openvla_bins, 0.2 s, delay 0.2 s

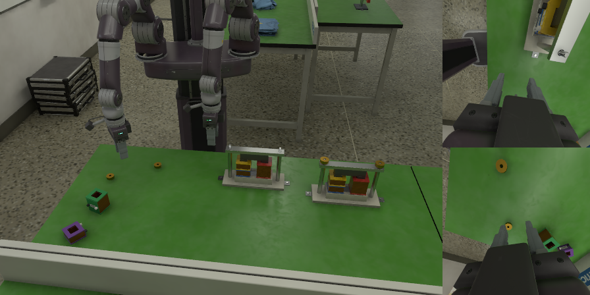R -364 16 1404, 2 82 57, 48 49 -72, 41. L -31 -37 1448, 3 81 58, -16 57 -80, 51. Base. Camera 948, -2 -82 -58

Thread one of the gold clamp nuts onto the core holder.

94 137 126 128 118 121 110 91 134 134 128 128 128 138 128 128 128
